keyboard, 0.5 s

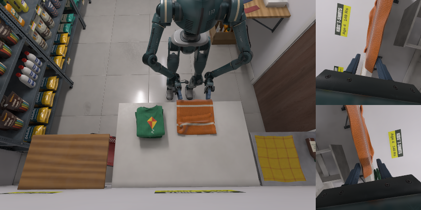R 153 1181 556, 19 0 -98, 0 -100 0, 48. L 364 1180 559, -16 0 -99, 0 100 0, 47. Base. Camera 1182, -2 92 40, 100 2 0

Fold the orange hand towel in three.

R> r2 w2 x15 L> r3 w2 x15
